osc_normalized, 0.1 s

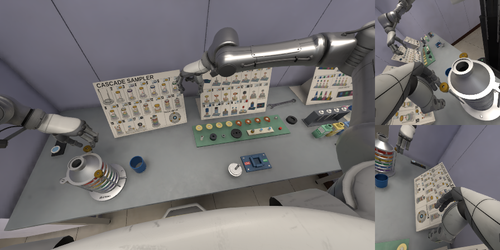R 603 -100 1071, 0 0 -100, 51 86 0, 57, tips 13 14 134, 25 88 136, 7 88 135, -11 44 71. L 444 332 1007, 0 0 -100, -3 100 0, 30, tips 15 -27 134, 26 -74 135, 7 -74 135, -11 -44 71. Base. Camera 130 -11 1484, 58 -9 -81, -16 -99 0

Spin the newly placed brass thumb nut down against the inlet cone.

[-0.005, -0.002, 0.003, 0.000, 0.000, 0.000, -0.10, 0.000, 0.000, 0.000, 0.000, 0.000, 0.000, 0.000, 0.000, 0.000, 0.000, 0.000, 0.000, -0.080, -0.011, 0.003, 0.000, 0.000, 0.000, 0.43, 0.000, 0.000, 0.000, 0.000, 0.000, 0.000, 0.000, 0.000, 0.000, 0.000, 0.000, 0.000, 0.000, 0.000, 0.000]
